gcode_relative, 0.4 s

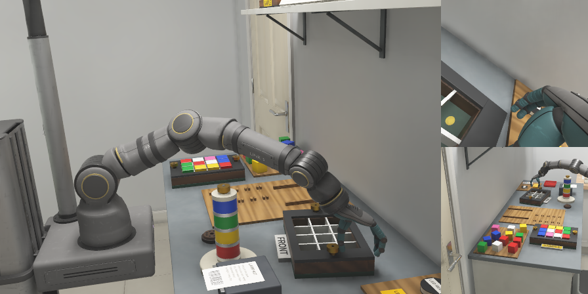R 626 -271 980, 0 0 -100, 94 -35 0, 59, tips 15 5 105, 18 77 106, 4 77 106. Base. Camera 222 -1111 1493, 13 95 -28, 99 -16 -7

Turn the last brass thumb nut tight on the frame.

G91 G1 X-19.4 Y6.3 Z-0.5 A0.0 B0.0 C0.0 S64.9
M100 (thumb) -2.4 -2.6 -0.6
